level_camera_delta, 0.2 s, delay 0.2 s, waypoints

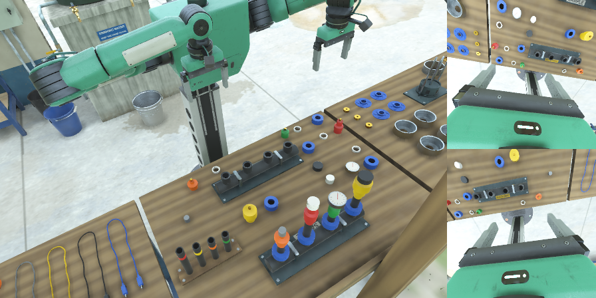R -102 509 738, 0 100 0, -88 0 -48, 110. L 298 526 869, 0 100 0, -88 0 -48, 110. Base. Camera 983, -8 72 69, 99 11 0

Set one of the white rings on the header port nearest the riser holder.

R505500501500500500500 L505501501500500500500 B500500500
